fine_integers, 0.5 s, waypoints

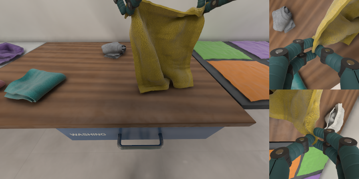R 493 -175 1022, 50 8 -86, 79 36 50, 0, tips 0 -7 147, 12 7 148, -12 5 147. L 459 14 1019, 46 1 -89, -71 -60 -38, 0, tips 0 8 145, 12 -7 148, -12 -2 147. Base. Head 0 45. Camera 189 0 1034, 71 0 -71, 0 -100 0
49289,-17511,102195,15059,22502,5066,0,0,-714,14657,1151,675,14802,-1151,487,14714,45946,1447,101948,-25492,12801,-6160,0,0,807,14541,1151,-729,14759,-1152,-249,14659,0,0,0,9,7854

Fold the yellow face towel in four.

49715,-13934,105735,14327,22034,4903,0,0,1246,13678,1151,-938,14047,-1152,-955,14050,48212,6287,106079,-23973,13524,-6992,0,0,-860,13718,1152,789,14011,-1152,1089,13976,1,3,1,13,7852
